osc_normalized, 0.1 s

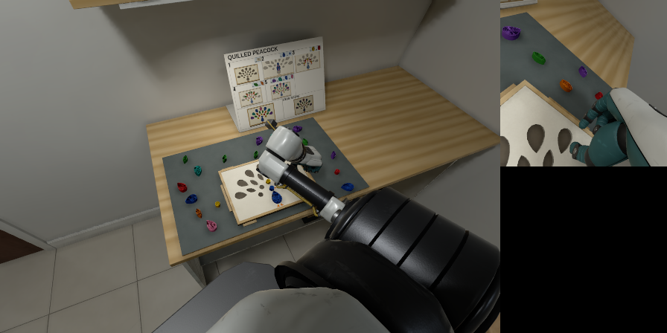R 296 -492 66, 0 0 -100, -25 -97 0, 11, tips 15 28 124, 15 66 125, 6 43 73, -10 41 65, -22 40 58. Base. Head -40 52. Camera 55 -54 700, 45 -40 -80, -65 -76 1

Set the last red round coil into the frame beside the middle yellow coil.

[-0.084, -0.144, -0.002, -0.003, 0.003, -0.169, 0.78, 0.000, 0.000, 0.000, 0.000, 0.000, 0.000, 0.000, 0.000, 0.000, 0.000, 0.000, 0.000, 0.005, -0.006, 0.006, 0.000, 0.000, 0.000, 0.000, 0.000]
